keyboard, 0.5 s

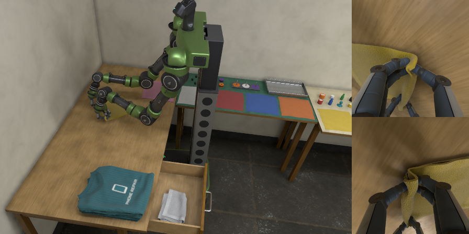R -514 1332 1644, 20 98 -1, 80 -16 57, 2, tips 0 -9 142, 12 10 145, -12 9 145. L -444 1328 1513, 13 96 24, -82 24 -53, 0, tips 0 8 142, 12 -9 145, -12 -9 145. Base. Camera 2113, 3 65 76, 100 -5 0

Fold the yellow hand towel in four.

R> d11 r19 w7 k3 e1 j2 x2 thumb 0 -11 7 index 0 9 5 middle 0 10 5 L> d13 r19 w9 j1 thumb 0 13 8 index 0 -10 5 middle 0 -10 5
